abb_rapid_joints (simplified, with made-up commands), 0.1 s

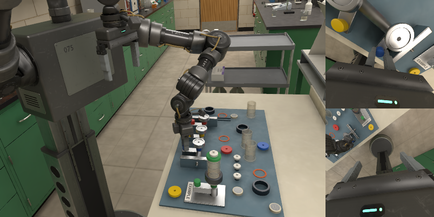R joints 136 9 -86 124 -69 43 -145, 315 -33 496, 0 0 -100, 0 -100 0, 110. L joints 76 34 -115 125 -68 -28 43, 347 228 70, 0 0 -100, 70 -71 0, 22. Torso joints 844. Camera 826 -561 738, -52 72 -46, 83 55 -9
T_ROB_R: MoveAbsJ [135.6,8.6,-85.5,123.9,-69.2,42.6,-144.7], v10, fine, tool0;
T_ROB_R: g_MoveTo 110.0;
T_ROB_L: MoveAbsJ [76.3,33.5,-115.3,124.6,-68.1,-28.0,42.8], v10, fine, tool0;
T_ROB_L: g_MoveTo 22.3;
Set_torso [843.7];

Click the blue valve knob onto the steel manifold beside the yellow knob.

T_ROB_R: MoveAbsJ [135.6,8.5,-85.6,123.9,-69.2,42.5,-144.6], v10, fine, tool0;
T_ROB_L: MoveAbsJ [76.3,33.7,-115.3,124.6,-68.1,-28.0,42.6], v10, fine, tool0;
T_ROB_L: g_MoveTo 50.3;
